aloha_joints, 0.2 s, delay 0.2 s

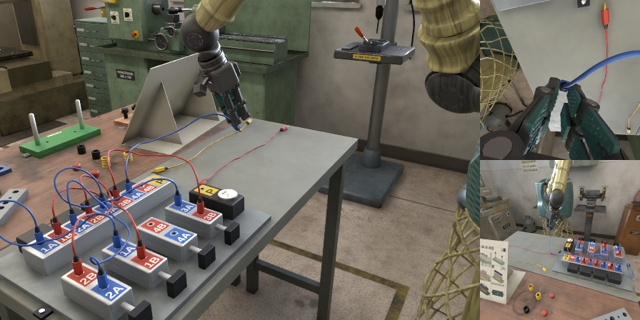R joints 148 6 -50 115 6 -58 -48, 407 -618 208, -40 5 -91, -11 -99 -1, 14. Torso joints 635. Camera 1036 171 548, -57 -71 -42, -77 63 -1
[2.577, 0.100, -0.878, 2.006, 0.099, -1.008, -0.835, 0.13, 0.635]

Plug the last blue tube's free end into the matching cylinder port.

[2.669, 0.021, -0.798, 2.073, 0.318, -0.899, -0.695, 0.00, 0.635]
